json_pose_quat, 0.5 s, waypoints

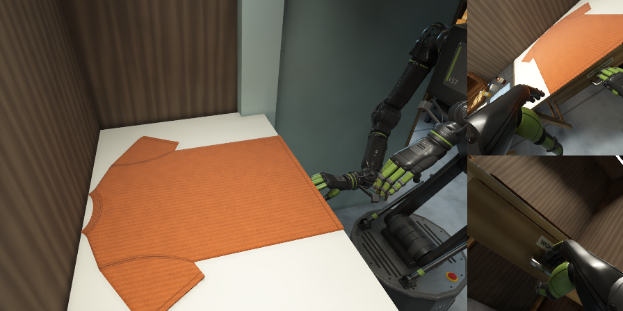R 574 13 21, 79 0 -62, 62 0 79, 40, tips 15 19 124, 21 74 126, 4 75 125, -12 75 122, -28 77 109. L 470 229 258, 0 0 -100, -100 0 0, 96, tips 15 12 123, 21 -106 124, 4 -106 125, -13 -107 122, -28 -104 102. Base. Camera 1026 724 800, -19 -78 -59, -97 24 -1
{"right": {"position": [0.574, 0.013, 0.021], "rotation": [0.308, 0.636, 0.635, 0.312], "gripper": 0.040, "thumb": [0.015, 0.019, 0.124], "index": [0.021, 0.074, 0.126], "middle": [0.004, 0.075, 0.125], "ring": [-0.012, 0.075, 0.122], "little": [-0.028, 0.077, 0.109]}, "left": {"position": [0.470, 0.229, 0.258], "rotation": [0.002, 0.707, -0.707, 0.000], "gripper": 0.096, "thumb": [0.015, 0.012, 0.123], "index": [0.021, -0.106, 0.124], "middle": [0.004, -0.106, 0.125], "ring": [-0.013, -0.107, 0.122], "little": [-0.028, -0.104, 0.102]}, "base": [0.000, 0.000, 0.000]}

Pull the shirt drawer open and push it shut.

{"right": {"gripper": 0.022, "thumb": [0.015, 0.028, 0.124], "index": [0.021, 0.062, 0.126], "middle": [0.004, 0.065, 0.125], "ring": [-0.012, 0.065, 0.122], "little": [-0.028, 0.067, 0.109]}}
